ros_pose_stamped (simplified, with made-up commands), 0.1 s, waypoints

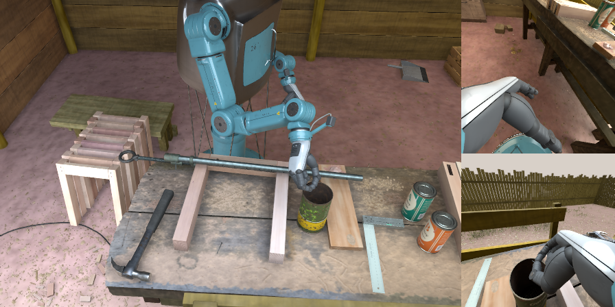R 580 -419 161, 64 -7 -76, -11 -99 0, 0, tips 18 39 106, 19 51 108, 6 44 67. L 276 42 -17, 2 -75 -67, -80 -41 43, 96, tips 15 12 123, 21 -106 124, 4 -106 125. Camera 771 -1095 931, -41 59 -69, 82 57 0
right_pose: {position: {x: 0.5802, y: -0.4188, z: 0.1606}, orientation: {x: 0.938, y: -0.053, z: 0.342, w: 0.019}}
right_gripper: {position: 0.0000}
right_thumb: {thumb_x: 0.0177, thumb_y: 0.0390, thumb_z: 0.1059}
right_index: {index_x: 0.0192, index_y: 0.0512, index_z: 0.1077}
right_middle: {middle_x: 0.0064, middle_y: 0.0438, middle_z: 0.0668}
left_pose: {position: {x: 0.2760, y: 0.0418, z: -0.0175}, orientation: {x: 0.818, y: -0.405, z: 0.193, w: 0.361}}
left_gripper: {position: 0.0960}
left_thumb: {thumb_x: 0.0151, thumb_y: 0.0119, thumb_z: 0.1231}
left_index: {index_x: 0.0212, index_y: -0.1056, index_z: 0.1243}
left_middle: {middle_x: 0.0041, middle_y: -0.1061, middle_z: 0.1253}

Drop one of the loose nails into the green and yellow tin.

right_pose: {position: {x: 0.5901, y: -0.4092, z: 0.1553}, orientation: {x: 0.938, y: -0.054, z: 0.343, w: 0.019}}
right_gripper: {position: 0.0005}
right_thumb: {thumb_x: 0.0176, thumb_y: 0.0403, thumb_z: 0.1051}
right_index: {index_x: 0.0192, index_y: 0.0486, index_z: 0.1057}
right_middle: {middle_x: 0.0066, middle_y: 0.0446, middle_z: 0.0670}
left_pose: {position: {x: 0.2760, y: 0.0418, z: -0.0179}, orientation: {x: 0.818, y: -0.405, z: 0.193, w: 0.361}}
